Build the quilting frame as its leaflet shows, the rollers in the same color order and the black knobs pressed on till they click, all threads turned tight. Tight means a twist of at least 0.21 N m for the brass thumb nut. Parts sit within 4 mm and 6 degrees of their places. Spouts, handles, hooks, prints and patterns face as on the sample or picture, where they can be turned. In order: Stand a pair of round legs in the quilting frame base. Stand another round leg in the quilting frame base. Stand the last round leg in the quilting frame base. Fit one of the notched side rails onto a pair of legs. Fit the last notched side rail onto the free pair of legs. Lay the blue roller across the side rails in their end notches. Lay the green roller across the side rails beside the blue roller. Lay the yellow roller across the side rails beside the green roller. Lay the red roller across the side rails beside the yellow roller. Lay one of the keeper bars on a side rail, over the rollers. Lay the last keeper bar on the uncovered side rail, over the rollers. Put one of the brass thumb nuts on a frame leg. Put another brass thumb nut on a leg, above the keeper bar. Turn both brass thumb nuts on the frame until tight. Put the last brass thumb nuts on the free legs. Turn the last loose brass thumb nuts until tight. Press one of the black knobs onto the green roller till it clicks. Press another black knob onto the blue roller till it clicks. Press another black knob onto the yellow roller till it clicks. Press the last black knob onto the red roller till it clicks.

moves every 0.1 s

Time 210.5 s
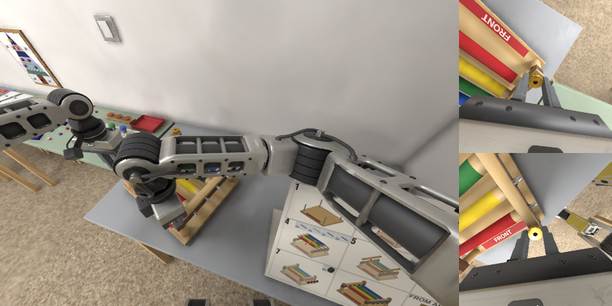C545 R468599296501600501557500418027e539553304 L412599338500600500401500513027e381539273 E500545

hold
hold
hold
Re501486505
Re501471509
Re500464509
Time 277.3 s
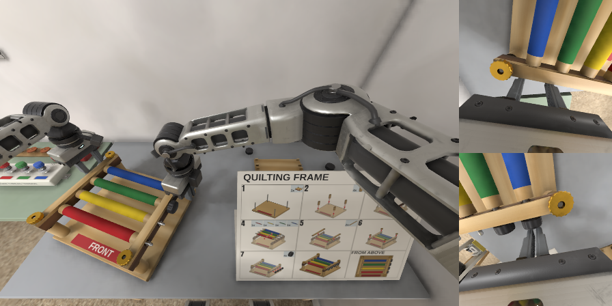C545 R472609317500600499533501595000e541534308 L388608342499600500468499405040e383551270 E500545

hold
R498500500
R495500501
R493500502 L503500499
R492499503 L507500498
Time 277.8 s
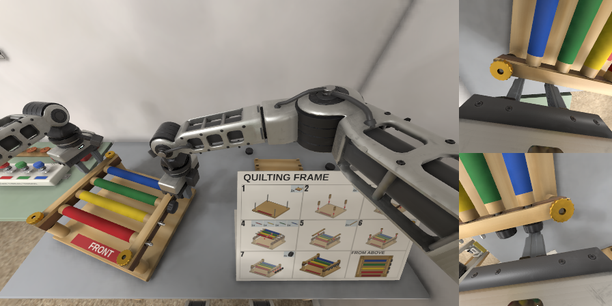C545 R470609317501600499533501595000e539534307 L388608342499600500468500405040e383551270 E500545

R492499503 L511500497
R488499503 L515500496
R487500504 L516501495
R487500504 L517501496
hold
hold
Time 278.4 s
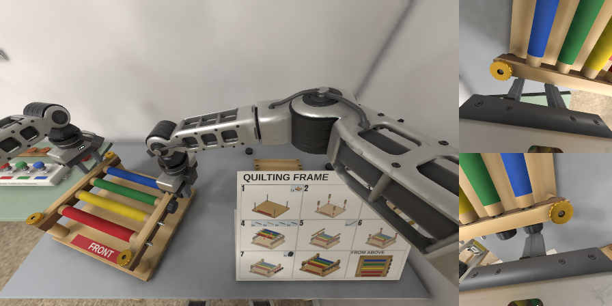C545 R470609318503600498533501594000e536535306 L387608342496600501469500405040e382551269 E500545

R491500502 L514501498
R495500501 L509501499
R498500500 L505501500
R501500499 L502501501
R504500498 L500501502
